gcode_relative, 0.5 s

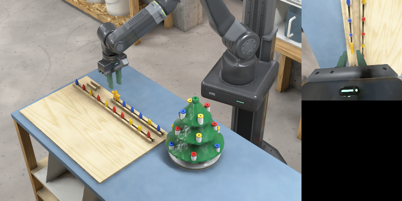R 467 -364 113, 0 0 -100, 95 -31 0, 30. Base. Camera 1756 582 1298, -67 -41 -63, -49 87 -4

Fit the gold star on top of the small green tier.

G91 G1 X-0.1 Y-2.1 Z-10.8 A0.2 B0.0 C-0.3 S29.5
